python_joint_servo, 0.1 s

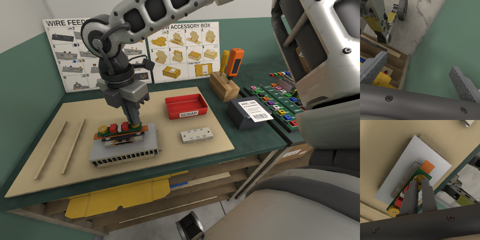R joints 127 19 -124 100 -57 67 121, 420 -67 135, 0 0 -100, -84 -54 0, 8. L joints 131 -2 47 142 33 79 29, 20 375 246, 0 0 -100, 0 100 0, 110. Torso joints 283. Base. Head -30 45. Camera 110 -41 409, 61 -36 -70, -51 -86 0
right.servo_j([2.208, 0.324, -2.173, 1.753, -0.994, 1.163, 2.119])
right.gripper.move(0.008)
left.servo_j([2.295, -0.034, 0.817, 2.477, 0.572, 1.375, 0.507])
left.gripper.move(0.110)
torso.move(0.283)
base.move(0.000, 0.000, 0.000)
head.move(-0.531, 0.781)

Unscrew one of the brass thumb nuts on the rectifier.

right.servo_j([2.251, 0.292, -2.233, 1.754, -0.938, 1.114, 2.493])
right.gripper.move(0.009)
